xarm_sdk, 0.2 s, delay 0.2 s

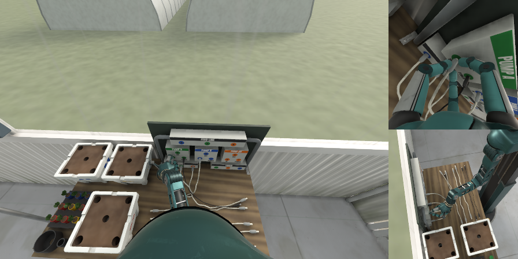R 532 89 952, 81 -14 -56, 12 -90 41, 19, tips 0 -12 153, 18 11 152, -18 10 154. Base. Camera 109 -8 1694, 67 -7 -74, -10 -100 0
arm.set_servo_cartesian([532.0, 88.7, 952.0, 143.9, -45.7, 35.4])
arm.set_gripper_position(110)
arm.move_thumb(0.0, -12.1, 153.5)
arm.move_index(18.3, 10.6, 152.3)
arm.move_middle(-17.6, 10.2, 153.9)
base.move(0.0, 0.0, 0.0)

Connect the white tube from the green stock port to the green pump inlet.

arm.set_servo_cartesian([530.4, 87.5, 945.2, 125.9, -54.7, 50.7])
arm.set_gripper_position(175)
arm.move_thumb(0.0, -22.8, 152.0)
arm.move_index(21.1, 12.6, 152.3)
arm.move_middle(-19.3, 11.6, 152.5)
base.move(-0.1, 0.0, 0.0)
